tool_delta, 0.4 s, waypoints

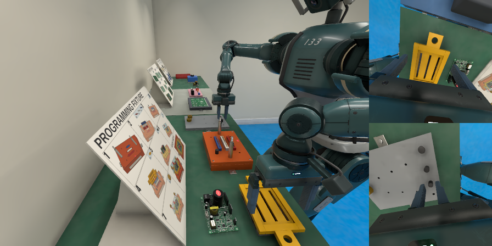R 195 355 875, 0 100 0, 100 0 4, 26. L 201 328 282, 0 100 0, -100 0 -6, 110. Base. Camera 400, -1 41 91, 100 2 0

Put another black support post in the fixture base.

R501500516500500500500
